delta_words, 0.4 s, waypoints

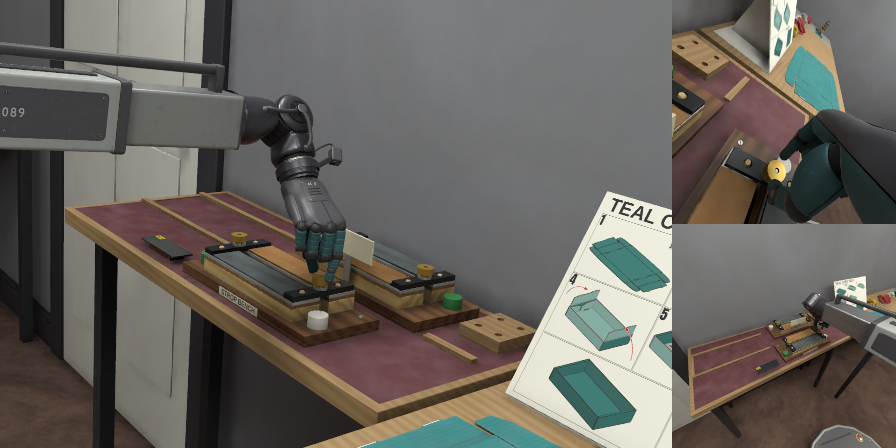R 16 440 1262, 1 100 0, 52 0 -85, 9, tips 14 28 120, 15 72 122, 7 33 70, -8 28 64, -17 31 56. Base. Camera 527, 2 28 96, 100 -9 0

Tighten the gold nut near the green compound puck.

R left 11 up 19 away 14 ccw 11 open 6t501495502i499501500m500501511r499501509l500500509 B500500500
